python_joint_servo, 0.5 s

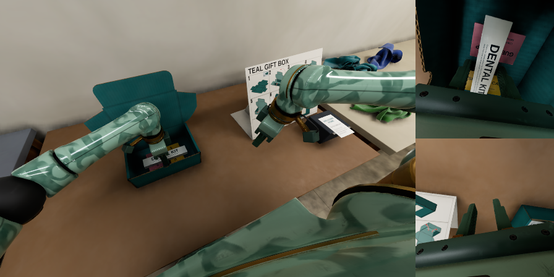R joints 91 85 -85 144 110 -97 64, 347 -304 157, 16 7 -98, -41 91 0, 31. L joints 76 9 -81 79 102 -109 14, 499 0 36, -1 -2 -100, 100 1 -1, 49. Torso joints 279. Base. Head -25 52. Camera 158 -32 527, 56 -26 -79, -42 -91 0
right.servo_j([1.587, 1.476, -1.477, 2.506, 1.919, -1.685, 1.125])
right.gripper.move(0.031)
left.servo_j([1.327, 0.154, -1.415, 1.382, 1.774, -1.900, 0.239])
left.gripper.move(0.049)
torso.move(0.279)
base.move(0.000, 0.000, 0.000)
head.move(-0.435, 0.908)

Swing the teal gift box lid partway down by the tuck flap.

right.servo_j([1.721, 1.184, -1.443, 2.357, 2.141, -1.887, 1.434])
right.gripper.move(0.000)
left.servo_j([1.471, 0.178, -1.406, 1.464, 1.974, -2.010, 0.364])
head.move(-0.433, 0.908)
